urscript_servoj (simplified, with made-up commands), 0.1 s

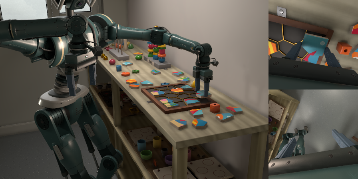R joints -9 109 21 113 -68 93 -152, 357 -394 260, 0 0 -100, 0 -100 0, 110. L joints 82 27 -89 54 -94 84 -108, 608 234 63, 0 0 -100, 71 -71 0, 70. Torso joints 429. Base. Camera 962 -1209 597, -42 84 -33, 90 44 -3
right: servoj([-0.1494, 1.9090, 0.3583, 1.9697, -1.1863, 1.6166, -2.6468])
right: rq_move(0)
left: servoj([1.4362, 0.4730, -1.5492, 0.9435, -1.6446, 1.4675, -1.8831])
left: rq_move(93)
set_torso([0.429])
set_base([0.000, 0.000, 0.0000])

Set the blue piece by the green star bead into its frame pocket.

right: servoj([-0.1484, 1.9073, 0.3577, 1.9699, -1.1866, 1.6173, -2.6469])
left: servoj([1.4208, 0.4672, -1.5501, 0.9263, -1.6473, 1.4486, -1.8998])
left: rq_move(101)
set_base([0.000, 0.000, 0.0001])
